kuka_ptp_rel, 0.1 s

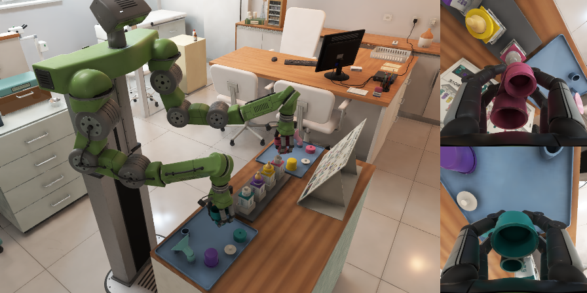R joints -18 -26 85 47 129 135 -5, 460 -80 69, 1 -1 -100, -88 47 -1, 22, tips 20 -18 145, 18 20 146, -18 19 146, -18 -19 146. L joints 16 16 63 37 113 156 42, 571 340 165, 0 0 -100, -58 81 0, 23, tips 18 19 146, 18 -19 146, -18 -19 146, -18 19 145. Torso joints 748. Base. Camera 828 -850 952, -36 76 -55, 90 43 -1

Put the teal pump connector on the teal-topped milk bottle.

R: PTP_REL {A1 -1.39, A2 2.49, A3 -0.06, A4 -1.31, A5 -2.06, A6 2.58, A7 -11.13}
R: GRIP(7.0)
L: PTP_REL {A1 -0.01, A2 0.07, A3 0.04, A4 -0.10, A5 -0.04, A6 0.04, A7 -0.03}
L: GRIP(7.4)
L: SET_index({index_x 0.0, index_y 0.0, index_z 1.0})
L: SET_middle({middle_x 0.0, middle_y 0.0, middle_z 1.0})
